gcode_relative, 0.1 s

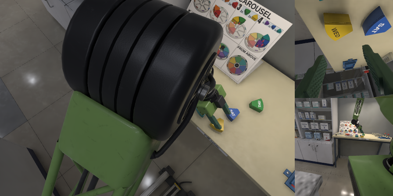R 830 -155 876, -5 -67 -74, 100 -9 1, 64. Base. Camera 469 -68 1596, 36 26 -90, 53 -84 -3

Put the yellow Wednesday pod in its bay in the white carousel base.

G91 G1 X-0.3 Y-0.3 Z-1.2
